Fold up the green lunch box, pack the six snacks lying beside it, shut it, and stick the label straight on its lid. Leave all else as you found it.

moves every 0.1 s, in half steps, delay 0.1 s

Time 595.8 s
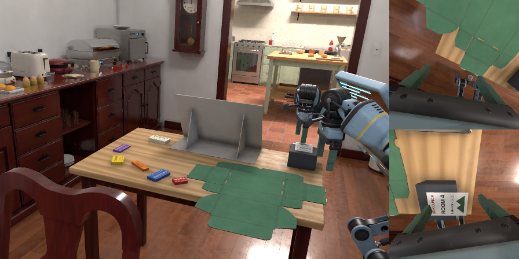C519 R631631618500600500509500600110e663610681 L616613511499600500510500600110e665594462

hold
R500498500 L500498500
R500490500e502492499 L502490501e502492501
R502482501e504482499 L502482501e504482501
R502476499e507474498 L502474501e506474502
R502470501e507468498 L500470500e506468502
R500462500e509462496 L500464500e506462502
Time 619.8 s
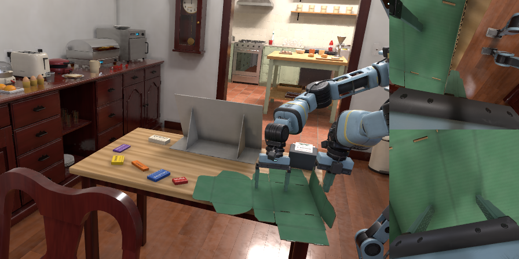C519 R582656540497598479401500514099e636574601 L625641514490600501599510486000e632553444

hold
hold
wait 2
L498502499
L498504499
hold
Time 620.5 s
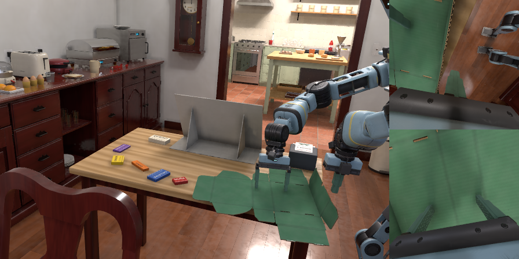C519 R582656540497598479401500514099e636575601 L631641513492600501599508486000e632553443

L498504499
hold
hold
hold
L474506503499500496500
L455508506500500494500
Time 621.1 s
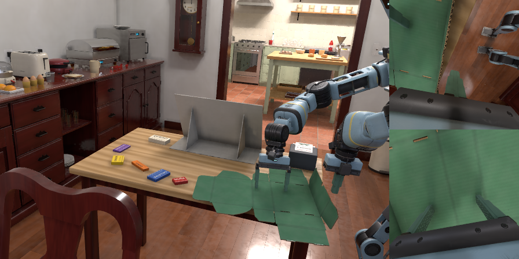C519 R582656540497598479401500514099e636575601 L631642513492600501599508486000e632554443

L450502507502500501500
L453498505501500511500
L451502505501500517500
L450510507503500519500
L452520507502500521500
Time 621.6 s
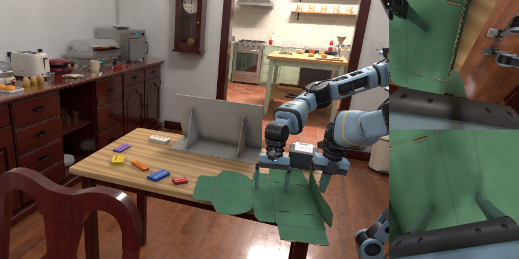C519 R582656540497598479401500514099e636575601 L619642515488599502598512486000e631554445

L457528506503500519500e499514512
L463532504503500513500e499514512
L470534502
L477534502
L481532501
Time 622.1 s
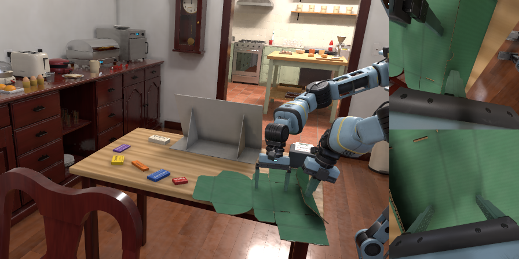C519 R582656540497598479401500514099e636574601 L608648517474596504595527486000e631557448

L484530500
L485530500
hold
L490520499
L502500499500500494500
